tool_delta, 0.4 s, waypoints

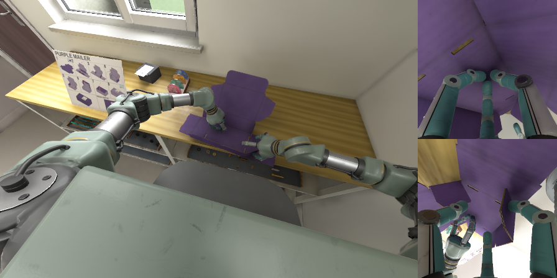R 210 592 319, -31 80 51, -62 23 -75, 75, tips 0 -45 146, 40 24 147, -38 22 147. L 71 642 455, 37 93 -3, 40 -13 91, 11, tips 0 14 147, 10 -6 144, -12 -7 147. Base. Head 15 59. Camera 659, 0 86 51, 100 0 0

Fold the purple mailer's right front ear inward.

R449496541473506484499t500500500i500498499m500500500 L508494512501501500525t500500500i534485510m500500500 B500500500 E499500
